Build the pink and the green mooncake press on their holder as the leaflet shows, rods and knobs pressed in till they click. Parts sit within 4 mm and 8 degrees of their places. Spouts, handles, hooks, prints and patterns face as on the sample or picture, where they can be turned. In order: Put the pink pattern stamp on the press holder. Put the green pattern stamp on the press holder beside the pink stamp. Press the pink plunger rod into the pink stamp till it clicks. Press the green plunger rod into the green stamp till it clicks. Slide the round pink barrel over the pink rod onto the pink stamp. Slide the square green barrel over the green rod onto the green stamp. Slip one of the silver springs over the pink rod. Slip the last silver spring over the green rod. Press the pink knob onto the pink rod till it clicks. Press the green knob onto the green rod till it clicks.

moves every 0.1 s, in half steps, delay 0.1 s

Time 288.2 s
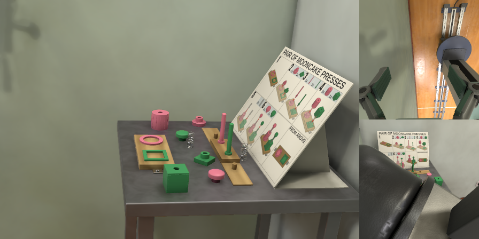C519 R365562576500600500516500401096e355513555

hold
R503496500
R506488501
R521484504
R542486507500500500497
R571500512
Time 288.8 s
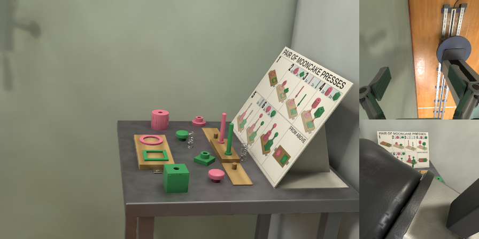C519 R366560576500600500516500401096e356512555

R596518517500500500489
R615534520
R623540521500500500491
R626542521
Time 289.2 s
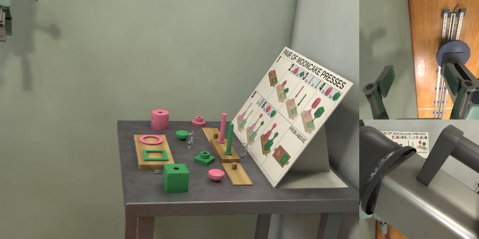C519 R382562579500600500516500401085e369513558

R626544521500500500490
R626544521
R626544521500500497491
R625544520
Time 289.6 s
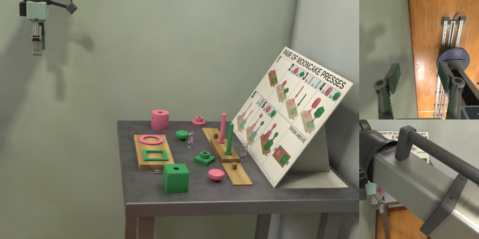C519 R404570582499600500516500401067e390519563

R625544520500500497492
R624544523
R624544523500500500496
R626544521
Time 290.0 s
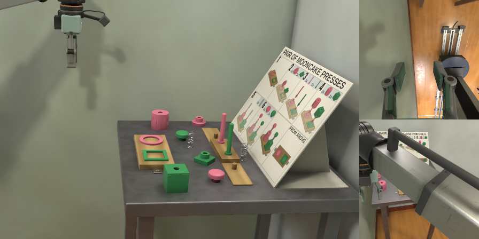C519 R427578586500600500516500401051e410526568

R626542521
R626542521
R625544520
R625544520
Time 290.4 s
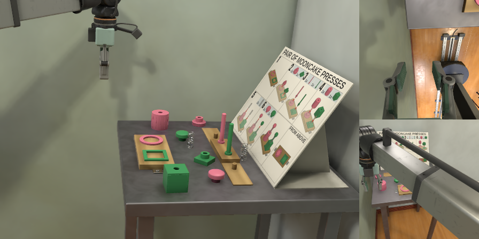C519 R449586589499600500516500401047e432532573

R625544520
R624544523
R626544521
R626544521
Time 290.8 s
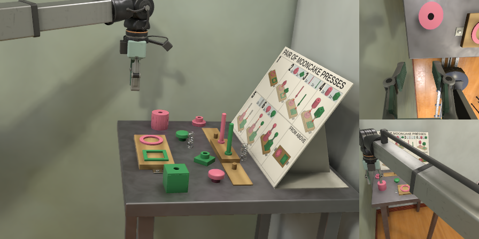C519 R472594593499600500516500401047e453539577

R626544521
R624544523
R624542523
R619542519
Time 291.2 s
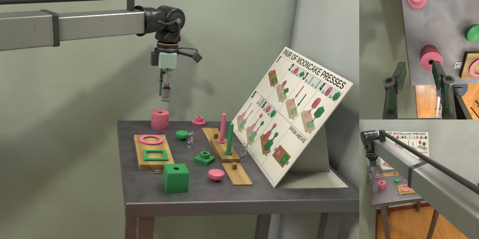C519 R494601597499600500516500401047e475546582

R610540518
R587530514
R563522511
R535512505
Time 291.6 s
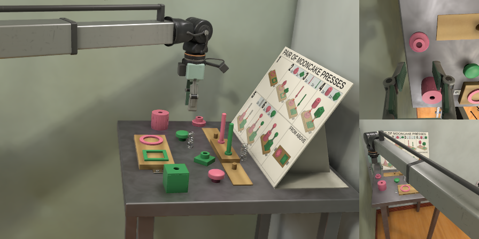C519 R514609600499600500516500401047e494552586

hold
hold
hold
R503510500
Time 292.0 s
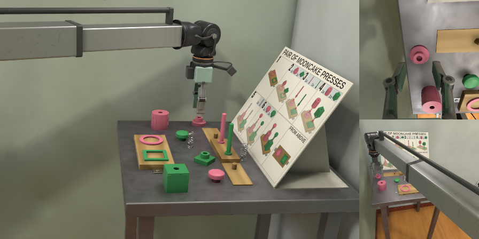C519 R519610600500600500516500401047e498553586

R506520501
R508534501
R507538499
R504532499
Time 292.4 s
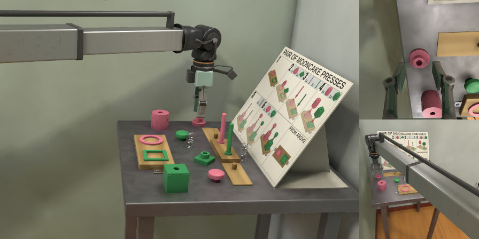C519 R520614600500600500516500401047e499556586

R503522500
hold
hold
hold
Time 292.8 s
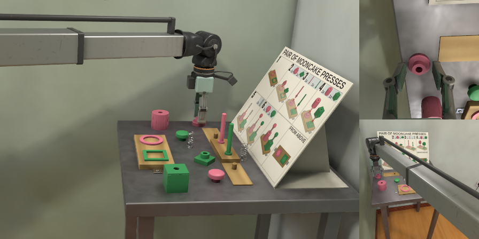C519 R520618601500600500516500401047e500560586

hold
R500500500500502500460
R500500500500502500460
R500500500500500500460
R500500500500500500460
hold
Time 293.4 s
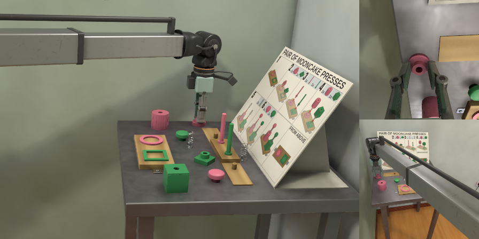C519 R520618601500600500515500401022e500560586

hold
R499496498
R497488497
R493476488
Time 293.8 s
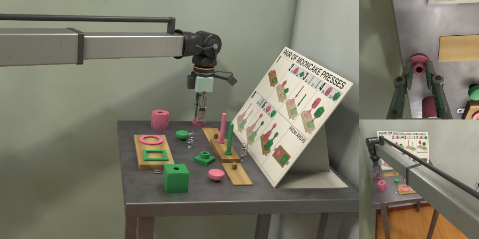C519 R520617600500600500515500401022e500560586

R483464475
R466462453
R452466431
R439474413
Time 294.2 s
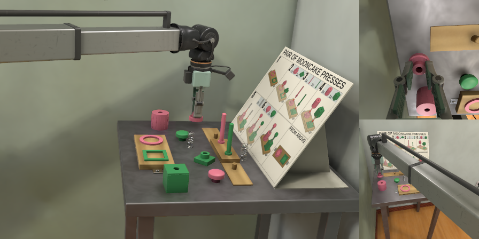C519 R516612595500600500515500401022e497555583

R433482402
R429488398
R428494399
R429498398
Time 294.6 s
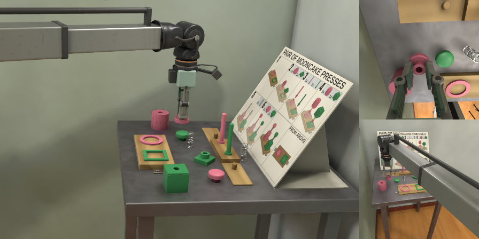C519 R504609578500600500515500401022e485552567

R429502398
R432504401
R437506410
R449504428
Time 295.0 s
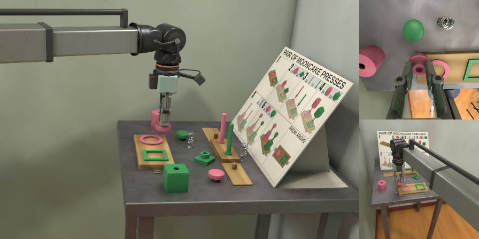C519 R491609560500600500515500401022e471552550

R465504451
R480502472
hold
hold
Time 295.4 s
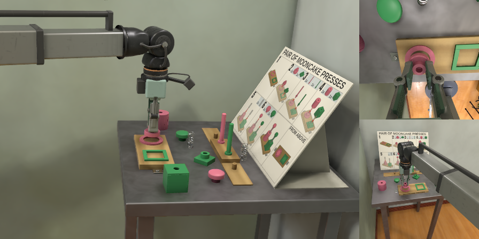C519 R485609551500600500515500401022e463553540

hold
R500506500
R499512498
R499520498
R500522500
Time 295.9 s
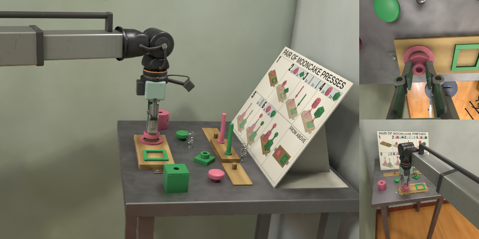C519 R485611551500600500515500401022e463554539

R500518500
R500512500
R500506500
hold
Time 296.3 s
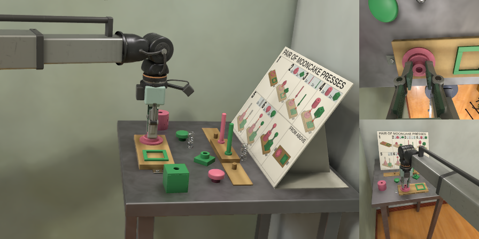C519 R485614551500600500515500401021e463556539

hold
R500502500500500500520
hold
hold
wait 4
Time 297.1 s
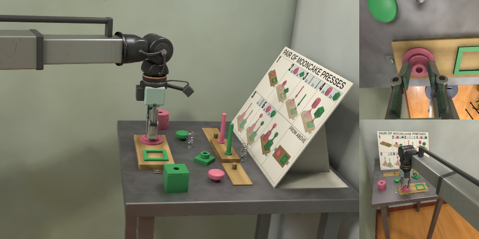C519 R485614551500600500515500401040e463557539

hold
R500494500
R502484499
R513472494
R530462483
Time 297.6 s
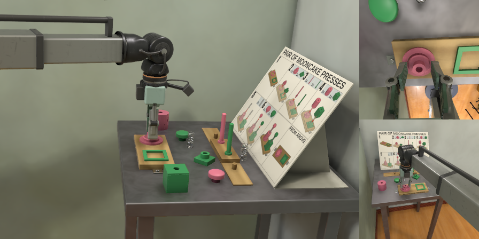C519 R485613551500600500515500401042e463556539

R557464469500500500504
R581474454
R601492443500500500506
R612506437
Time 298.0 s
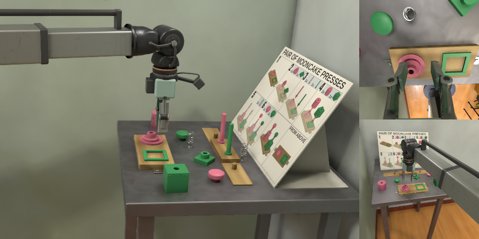C519 R494607546500600500515500401042e471551535

R612518437
R603528442
R585530452
R559524468
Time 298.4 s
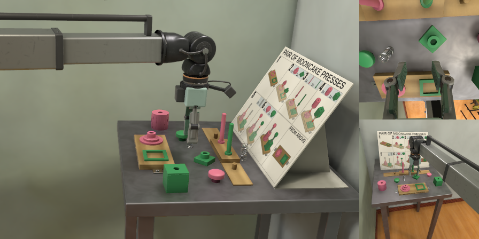C519 R513609535500600500515500401048e490553526

R533514481
R514506491
R505502496
hold
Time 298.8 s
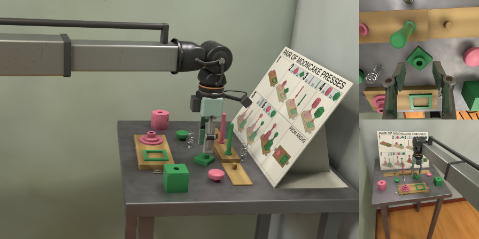C519 R521613531500600500515500401048e497556522

hold
R500512500
R498522501
R498528501
R500526500
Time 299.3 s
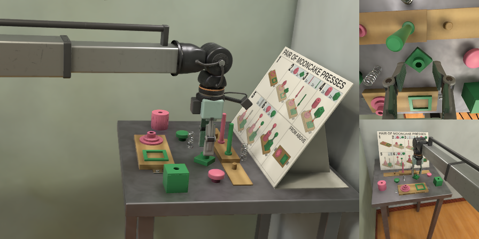C519 R521615530500600500515500401048e497557522

R500518500
hold
hold
hold
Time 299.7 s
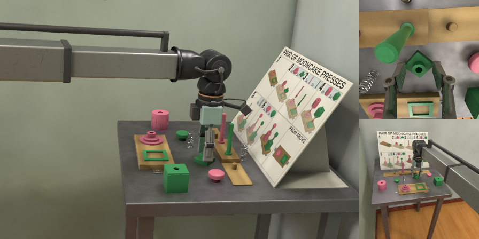C519 R521618531500600500515500401048e497560522

R500498500500500500460
R500500500500500500460
R500500500500500500460
R500500500500500500460
hold
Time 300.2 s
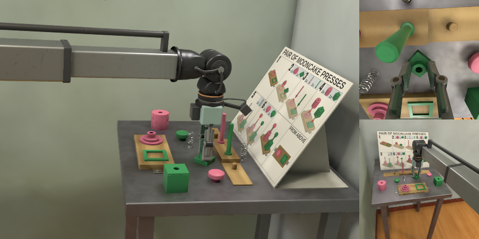C519 R521618531500600500515500401023e497560522

hold
R500498500
R497490500500498500500
R492478499500494500500
R471466496500480500500
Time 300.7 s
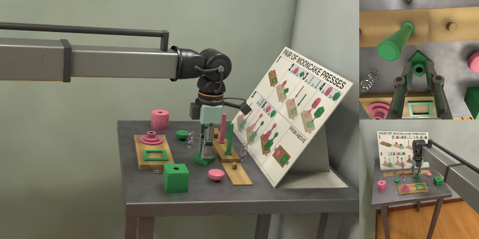C519 R521617531500600500516500401022e497560522

R447462492500464500500
R415468487500442500500
R392476482500428500500
R381486481500422500500
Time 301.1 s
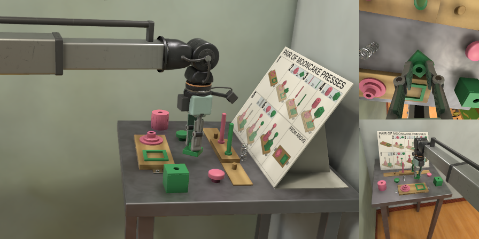C519 R510611529500600500540500408022e489555521

R387494481500424500500
R412498487500440500500
R440500492498458501500
R469500497500478503500
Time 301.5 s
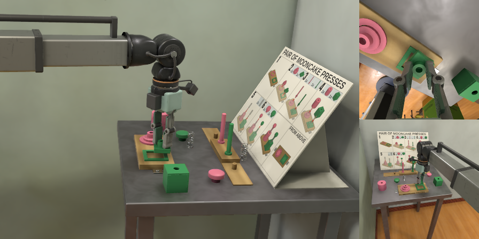C519 R492610526501600500574500433022e469553517

hold
hold
R502500499500500500500
hold
hold
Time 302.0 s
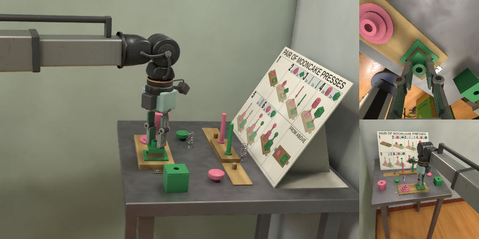C519 R489610526499600500579500438022e466553517

R500506500
R500512500
R498518501
R498520501
R500518500
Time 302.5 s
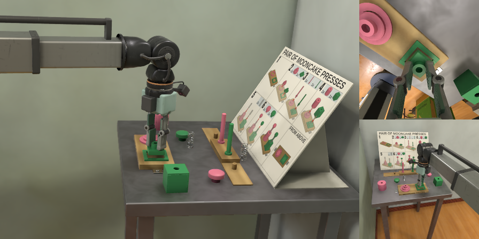C519 R489612526500600500579500438022e466554517

R500512500
R500506500
hold
hold
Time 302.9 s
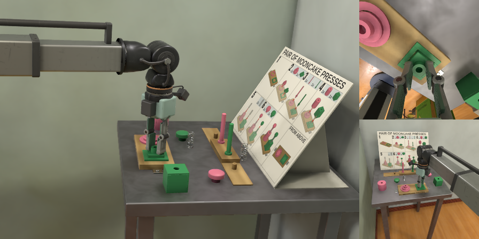C519 R489614526500600500579500438022e466557517

R500502500500502500519
hold
R500500500500500500500
hold
hold
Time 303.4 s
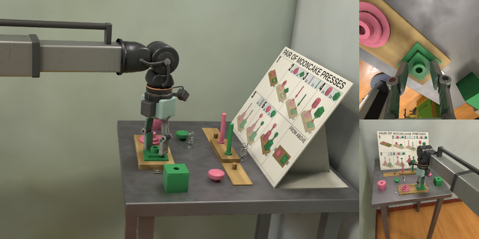C519 R489614526500600500578500438041e466557517

R503490500500502500500
R508478504500504500500
R523462515500510500500
R541450528500520500497
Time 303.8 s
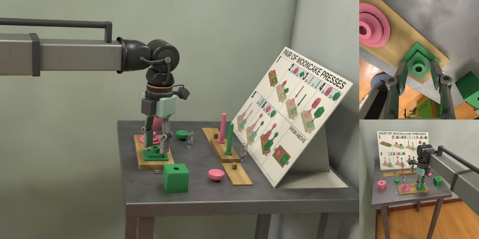C519 R489613526500600500578500437041e466555517

R566448547500532500500
R588452560500542500495
R601454570500548500500
R605456572500550500500
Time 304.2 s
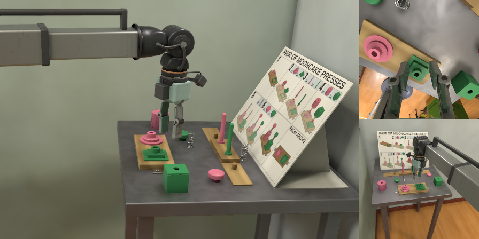C519 R500604533500600500566500425036e477548524

R606458573500552500500
R607462571500552500500
R601468567500548500500
R592478562500544500500
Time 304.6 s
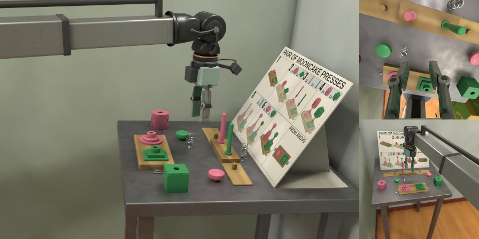C519 R519596546499600500539500408036e496541536

R570490548502534499500
R548498533502524499500
R524500517
hold
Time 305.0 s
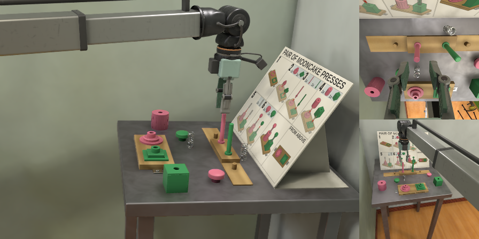C519 R533593555500600500517500401036e510538545

hold
hold
R500514500
R500530500
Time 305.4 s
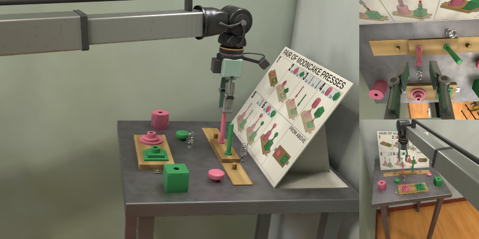C519 R534593556500600500515500401036e511538545

R500558500
R500580500
R500594500
R500592500
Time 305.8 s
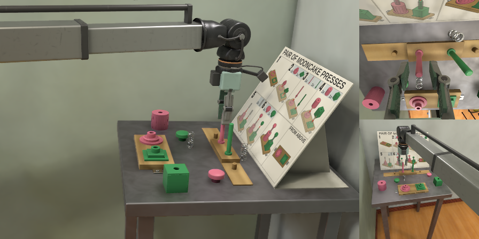C519 R534604556500600500515500401036e511546545

R500568500
R500542500
R500518500
hold
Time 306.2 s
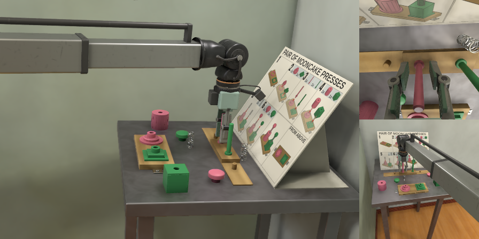C519 R534616556500600500515500401036e511558545

hold
hold
R500500500500500500463
hold
hold
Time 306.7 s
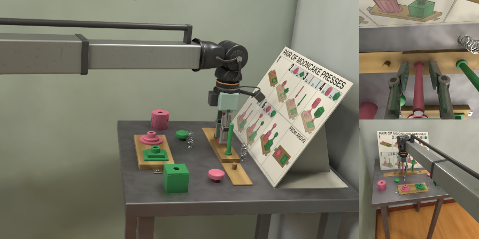C519 R534616556500600500515500401036e511559545

hold
hold
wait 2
R500490500
R497476500
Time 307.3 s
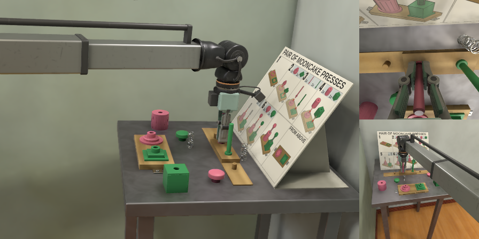C519 R534616556500600500515500401010e511559545

R486456499
R472442497
R444440494
R417450490
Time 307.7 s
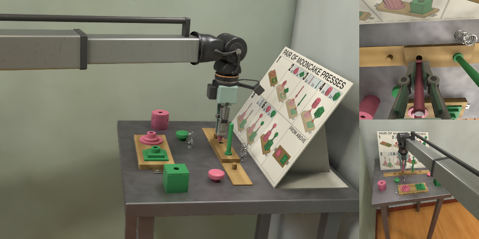C519 R532610556500600501515501401010e509553545

R392468488
R378480486
R372494486
R372502486
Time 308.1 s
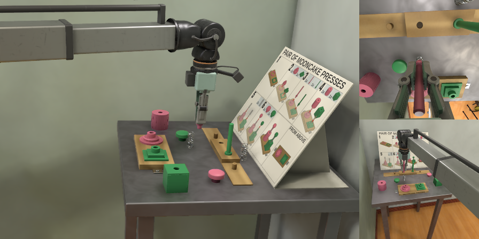C519 R515603554500600501515500401010e492547543

R379506488498500501500
R389506487
R416504491
R441504494
